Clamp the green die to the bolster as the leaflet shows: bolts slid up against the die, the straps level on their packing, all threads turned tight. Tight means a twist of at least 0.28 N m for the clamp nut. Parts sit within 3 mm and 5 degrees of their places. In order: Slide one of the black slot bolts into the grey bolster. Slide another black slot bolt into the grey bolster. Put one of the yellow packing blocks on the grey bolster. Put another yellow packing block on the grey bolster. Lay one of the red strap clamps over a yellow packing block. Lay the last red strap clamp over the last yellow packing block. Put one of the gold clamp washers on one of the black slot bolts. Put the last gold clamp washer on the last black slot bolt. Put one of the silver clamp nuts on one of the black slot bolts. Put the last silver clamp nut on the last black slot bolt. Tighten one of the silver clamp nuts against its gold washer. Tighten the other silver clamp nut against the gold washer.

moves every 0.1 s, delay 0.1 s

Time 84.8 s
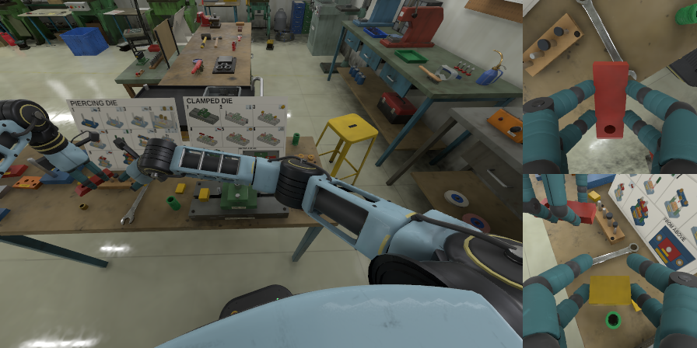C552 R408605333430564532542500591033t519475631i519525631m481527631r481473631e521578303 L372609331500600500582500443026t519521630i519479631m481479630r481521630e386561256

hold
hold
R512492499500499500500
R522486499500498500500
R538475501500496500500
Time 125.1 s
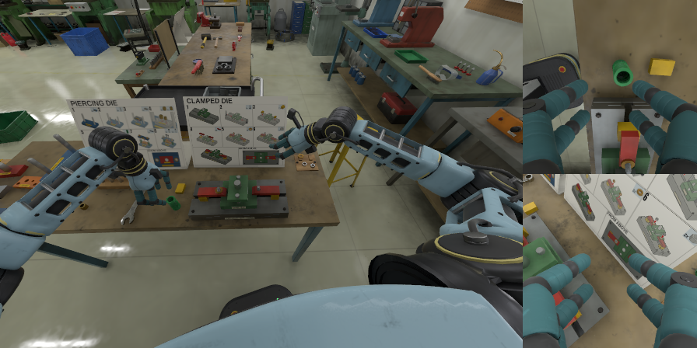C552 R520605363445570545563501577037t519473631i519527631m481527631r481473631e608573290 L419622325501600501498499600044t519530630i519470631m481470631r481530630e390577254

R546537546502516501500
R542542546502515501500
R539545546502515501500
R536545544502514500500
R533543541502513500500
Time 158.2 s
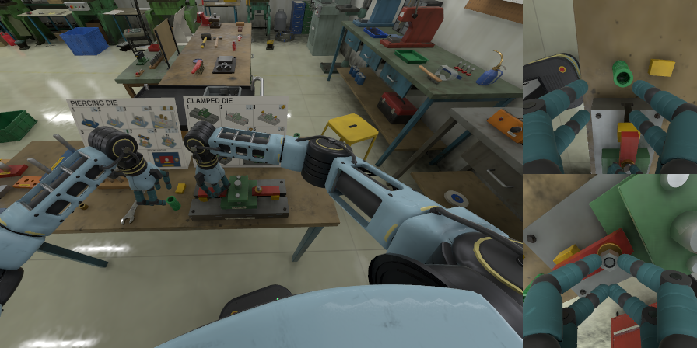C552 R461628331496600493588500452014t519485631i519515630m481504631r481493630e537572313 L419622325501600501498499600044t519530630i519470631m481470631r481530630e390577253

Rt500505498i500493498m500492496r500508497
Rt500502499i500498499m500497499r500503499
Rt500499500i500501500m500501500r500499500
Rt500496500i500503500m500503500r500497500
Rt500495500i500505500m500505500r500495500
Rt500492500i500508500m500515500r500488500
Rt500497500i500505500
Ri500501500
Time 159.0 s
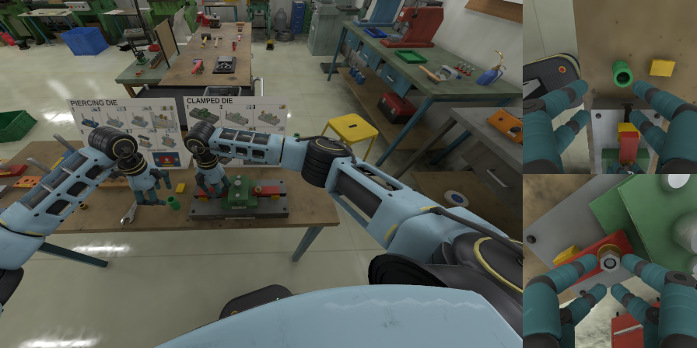C552 R461628331496600493588500452025t519479631i519521631m481511631r481487631e537572313 L419622325501600501498499600044t519530630i519470631m481470631r481530630e390577253

Rm500505500r500496500
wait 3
Rt500500501
R502499499
hold
hold
R501499499
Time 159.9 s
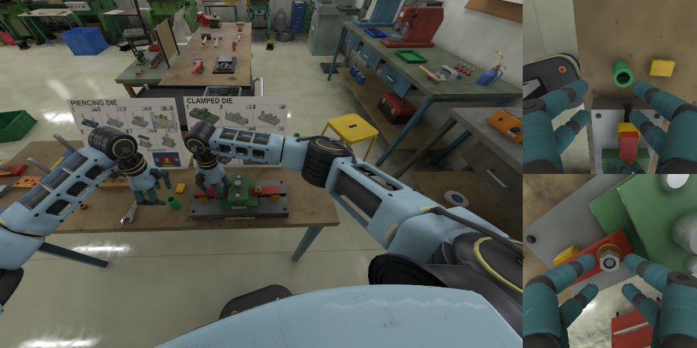C552 R462628331496600493588500452028t519478631i519522631m481521631r481479631e537572313 L419622325501600501498499600044t519530630i519470631m481470631r481530630e390577253

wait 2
R502490500
R504479501500499500500i500501501m500501500r500499500
R513466505500496500500
R524458511500493500500m500501500
R540458519500488500500
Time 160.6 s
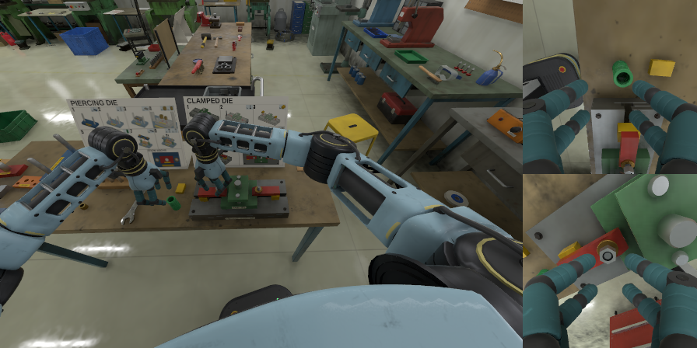C552 R464621332496600493589500454028t519478631i519523631m481522631r481478631e539570314 L419622325501600501498499600044t519530630i519470631m481470631r481530630e390577253

R553461526500483500500
R563469531500480500500
R567476533499478500500
R569486534499478499500
R570494534499477499500
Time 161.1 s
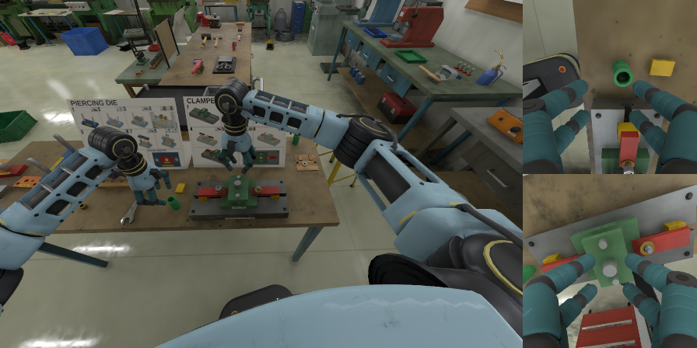C552 R486607344497600492597501478029t519478631i519523631m481522631r481478631e556563318 L419622325501600501498499600044t519530630i519470631m481470631r481530630e390577253

R570503534500477499500
R570508534500477500500
R569514533501478499500
R568519533501479499500
R565525532501479499500
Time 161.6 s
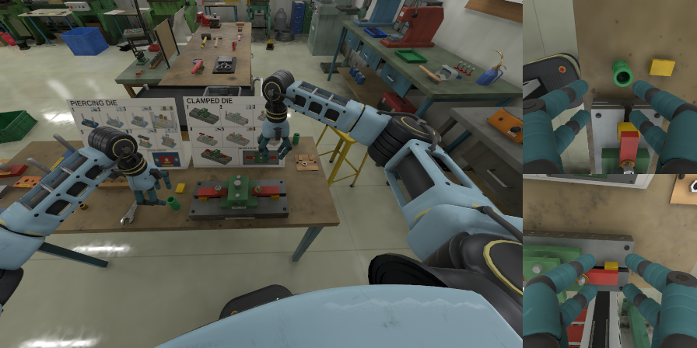C552 R515609358501600492599500511029t519478631i519523631m481522631r481478631e574561316 L419622325501600501498499600044t519530630i519470631m481470631r481530630e390577253

R563531531500479500500
R560538530500480500500
R557543528501482500500
R553546526501483499500
R549545523501484499500
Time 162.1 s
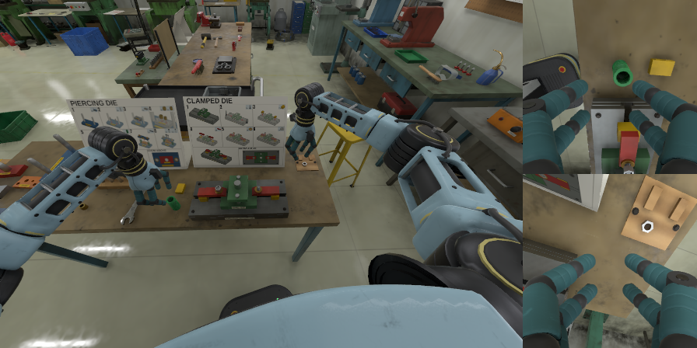C552 R541624372502600491592501539029t519478631i519523631m481522631r481478631e583564313 L419622325501600501498499600044t519530630i519470631m481470631r481530630e390577253

R539537518501487499500
R528527513502491500500
R515515507502495500500
hold
hold
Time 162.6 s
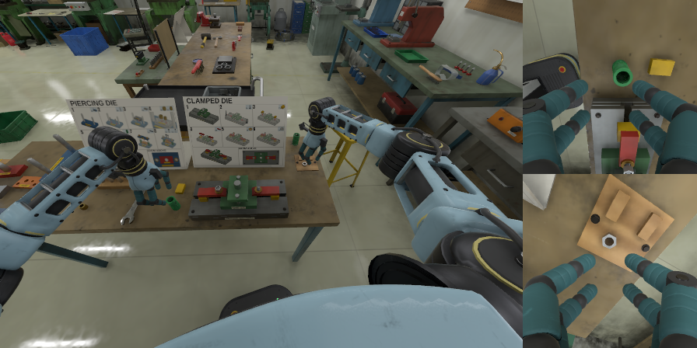C552 R555637378504600492585501552029t519478631i519523631m481522631r481478631e581568312 L419622325501600501498499600044t519530630i519470631m481470631r481530630e390577253

hold
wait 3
R498499498
hold
hold
hold
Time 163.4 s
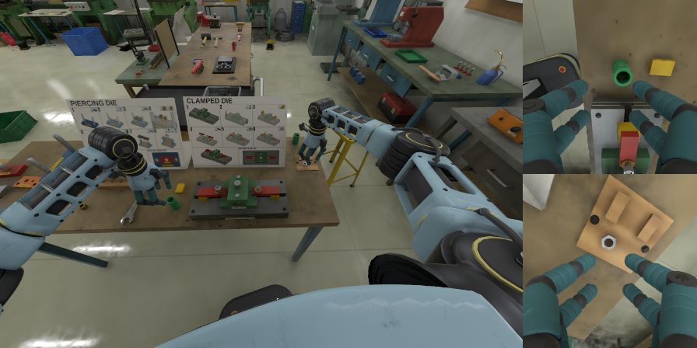C552 R555638378504600493585500553029t519478631i519523631m481522631r481478631e581568312 L419622325501600501498499600044t519530630i519470631m481470631r481530630e390577253

hold
R500508499500499500500
R500517499
R499524499
R499525499500499500500
R499524499
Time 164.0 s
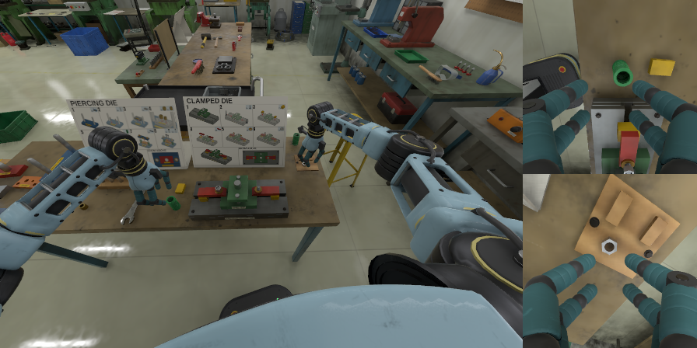C552 R555642379504600493585500553029t519478631i519523631m481522631r481478631e579570312 L419622325501600501498499600044t519530630i519470631m481470631r481530630e390577253

R500521499
R500514498
hold
hold
Rt500506500i500494500m500495500r500505500
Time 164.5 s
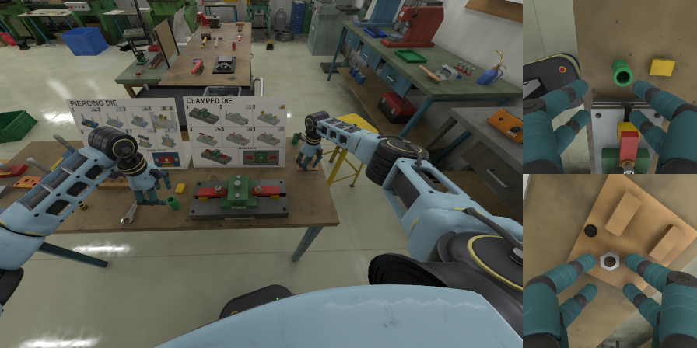C552 R555650379504600493584500554028t519478631i519523631m481522631r481478631e576573313 L419622325501600501498499600044t519530630i519470631m481470631r481530630e390577253

hold
Rt500506500m500495500r500505500
Rt500506500i500494500m500495500r500505500
Rt500506500i500494500m500495500r500505500
Rt500506500i500494500m500495500r500505500
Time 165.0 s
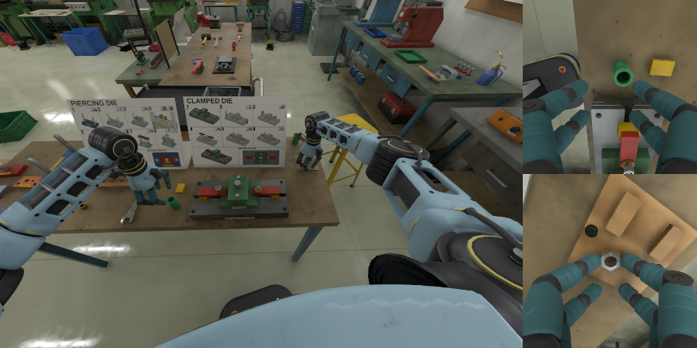C552 R554650379504600493584500554018t519484632i519518631m481517631r481483631e576573313 L419622325501600501498499600044t519530630i519470631m481470631r481530630e390577254

Rt500501499i500499499m500495500r500505500
Rm500495500r500505500
Rm500495500r500505500
Rm500495500r500505500
Rm500495500r500505500
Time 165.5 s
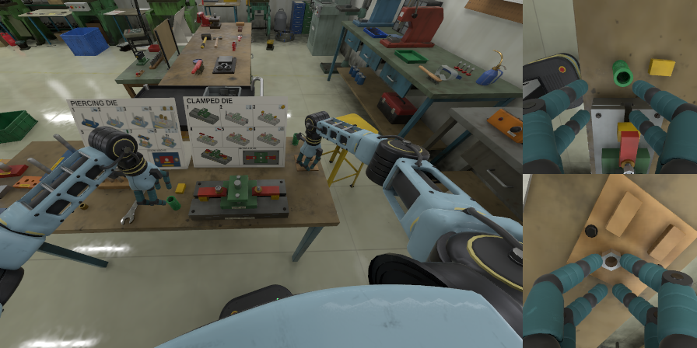C552 R554650379504600493584500554016t519485631i519518631m481510631r481490631e576573313 L419622325501600501498499600044t519530630i519470631m481470631r481530630e390577254

Rt500502499i500497499m500497499r500502499
Rt500505498i500492497m500493496r500506496
Rt500508497i500488496m500490494r500510494
hold
Rr500509496
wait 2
R499490498500499500500
R496479495500496500500
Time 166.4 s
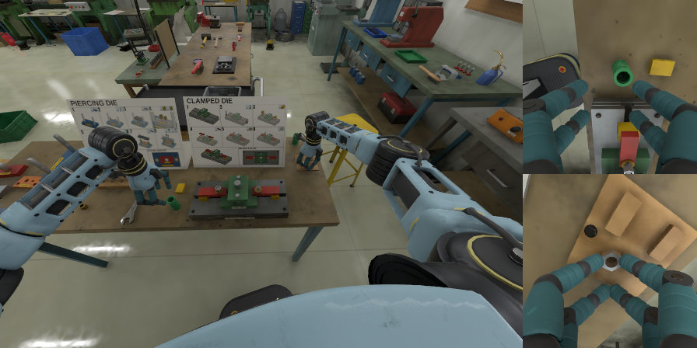C552 R555650379504600493584500554014t519486630i519517630m481506630r481494630e576573313 L419622325501600501498499600044t519530630i519470631m481470631r481530630e390577253

R485470487500484500500
R472468477500470500500
R459470467500457500500
R452473462500450500500
R448476459499446500500
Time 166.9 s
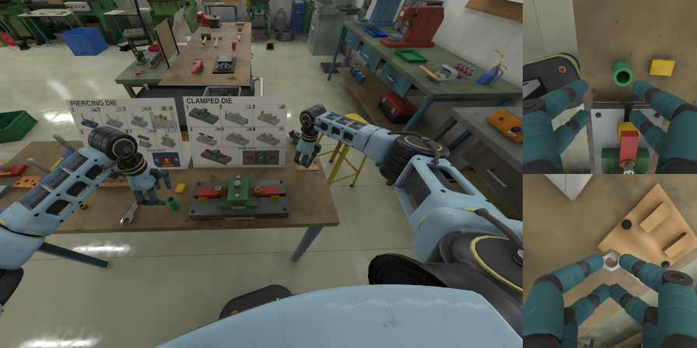C552 R547640373506600495566499575014t519486630i519517631m481506630r481494630e583569311 L419622325501600501498499600044t519530630i519470631m481470631r481530630e389577253

R447478459499445500500
R447478459499444500500
R447478458499444500500
R447477458499444500500
R448477458499445500500
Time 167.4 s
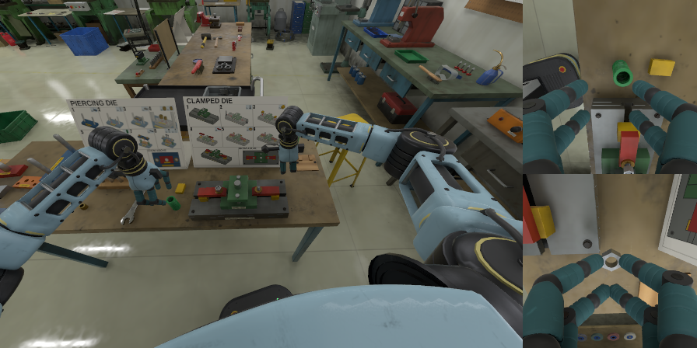C552 R525630357508600502492499600014t519486630i519517631m481506630r481494630e583566312 L419622325501600501498499600044t519530630i519470631m481470631r481530630e390577253

R450479460499447500500
R455482464499452500500
R465491473499463500500
R477500482499476500500
R489505490500487500500
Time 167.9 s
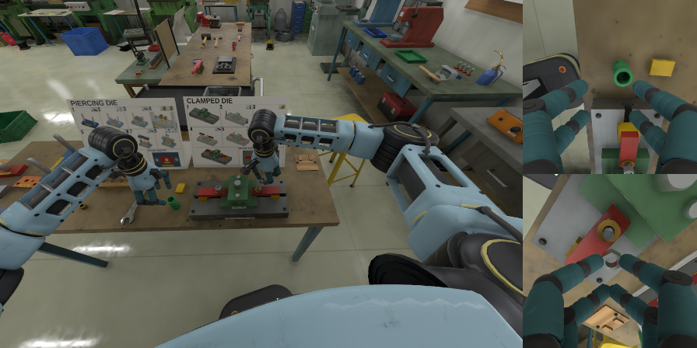C552 R504622342506600506427500568014t519486630i519517631m481506630r481494630e575564316 L419622325501600501498499600044t519530630i519470631m481470631r481530630e390577254

hold
hold
hold
hold
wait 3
R501500499
